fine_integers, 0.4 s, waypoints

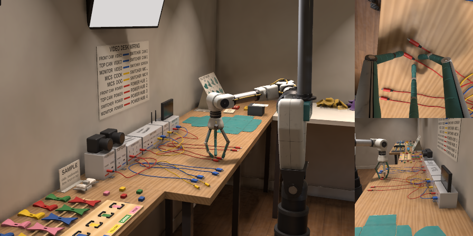R 445 -413 20, -3 1 -100, 98 -21 -3, 41, tips 0 -40 200, 17 10 199, -17 10 200. Base. Camera -145 1704 717, 35 -91 -22, -93 -36 0
44467,-41325,1997,-24247,-19579,308,4058,0,-4010,19956,1702,1035,19920,-1727,1017,19961,0,0,0

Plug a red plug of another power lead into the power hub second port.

44201,-41316,1402,-24185,-19734,178,4044,0,-4033,19949,1749,1074,19827,-1685,962,19933,9,-39,0
